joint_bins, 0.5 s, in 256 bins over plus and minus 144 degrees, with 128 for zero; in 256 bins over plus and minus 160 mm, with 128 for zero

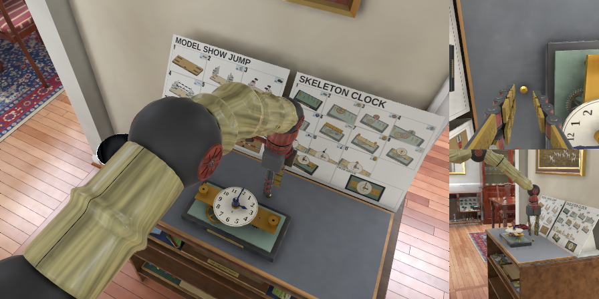R joints 9 45 25 59 0 50 82, 757 -110 74, 0 0 -100, -100 2 0, 29. Torso joints 259. Base. Camera 200 -225 895, 58 27 -77, 44 -90 1

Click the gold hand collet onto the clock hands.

128 129 128 128 128 128 128 57 128 128 128 128
